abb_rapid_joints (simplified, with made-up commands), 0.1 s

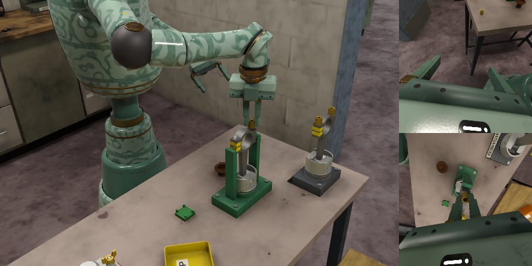R joints 52 72 -61 101 107 -101 163, 402 -430 1035, 0 -1 -100, 97 -25 0, 15. L joints -7 43 -32 103 84 -28 118, 345 169 875, 47 -67 -57, -87 -44 -20, 110. Torso joints 469. Base. Camera 256 -1341 1555, 1 86 -52, 100 -3 -4
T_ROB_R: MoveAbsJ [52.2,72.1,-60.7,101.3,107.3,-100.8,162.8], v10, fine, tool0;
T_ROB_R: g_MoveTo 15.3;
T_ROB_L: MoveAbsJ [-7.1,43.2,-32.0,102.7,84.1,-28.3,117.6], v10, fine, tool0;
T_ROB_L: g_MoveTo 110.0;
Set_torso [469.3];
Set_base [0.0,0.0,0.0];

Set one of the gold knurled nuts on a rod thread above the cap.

T_ROB_R: MoveAbsJ [52.2,71.7,-60.8,100.9,107.4,-101.0,162.9], v20, fine, tool0;
T_ROB_R: g_MoveTo 0.2;
T_ROB_L: MoveAbsJ [-7.1,43.2,-32.0,102.6,84.1,-28.4,117.6], v10, fine, tool0;
Set_base [0.1,0.0,0.0];
